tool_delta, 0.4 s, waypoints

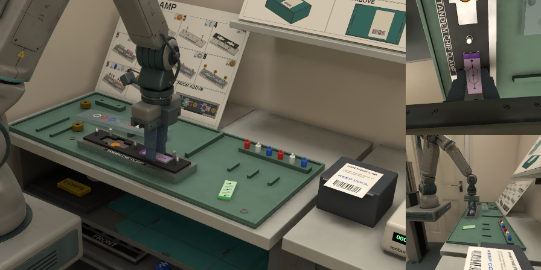R -77 576 1164, -1 100 1, 57 0 82, 24. Camera 620, 2 42 91, 100 -4 0

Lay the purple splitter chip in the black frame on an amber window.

R499500500500500500515
